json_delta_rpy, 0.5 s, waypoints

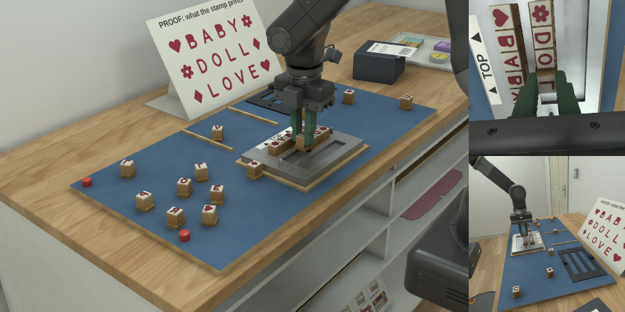R 459 -17 66, 0 0 -100, -100 5 0, 19. Camera -111 864 604, 57 -67 -48, -77 -63 -4

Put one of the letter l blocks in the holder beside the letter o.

{"arm": {"position": {"x": -0.6, "y": -2.4, "z": -14.5}, "rotation": {"roll": 0.0, "pitch": -0.1, "yaw": 0.0}, "grip": 0.00}}
